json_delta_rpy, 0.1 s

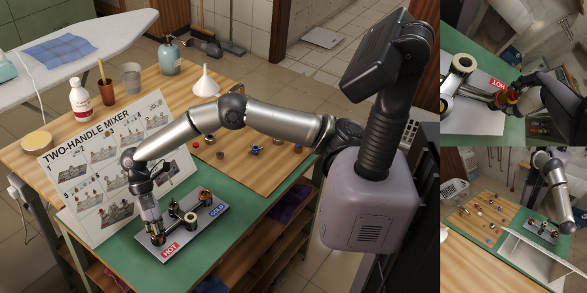R 543 -53 73, 0 0 -100, -48 88 0, 28, tips 13 18 105, 20 59 105, 6 59 105, -8 34 55. Base. Camera 302 626 1000, 7 -74 -67, -100 -9 -1

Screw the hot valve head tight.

{"arm": {"grip": 0.32, "thumb": {"thumb_x": 0.5, "thumb_y": 2.4, "thumb_z": 0.0}}}
